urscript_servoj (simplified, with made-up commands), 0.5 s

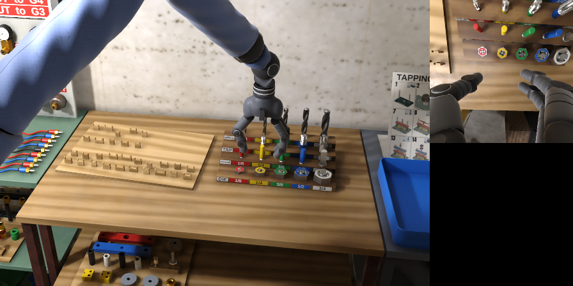R joints 11 132 -88 88 -17 42 -141, 60 -1075 145, 1 -2 -100, -76 -65 1, 76, tips 0 -50 176, 15 48 178, -15 48 178. Torso joints 662. Base. Camera -827 -118 967, 64 -56 -53, -66 -76 1
servoj([0.1997, 2.3116, -1.5408, 1.5346, -0.2893, 0.7316, -2.4621])
rq_move(128)
set_thumb([0.000, -0.050, 0.176])
set_index([0.015, 0.048, 0.178])
set_middle([-0.015, 0.048, 0.178])
set_torso([0.662])
set_base([0.000, 0.000, 0.0000])

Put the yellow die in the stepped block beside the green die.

servoj([0.2098, 2.3804, -1.5646, 1.5891, -0.2837, 0.7493, -2.4761])
rq_move(126)
set_index([0.015, 0.049, 0.178])
set_middle([-0.015, 0.049, 0.178])
set_base([0.000, 0.000, -0.0001])
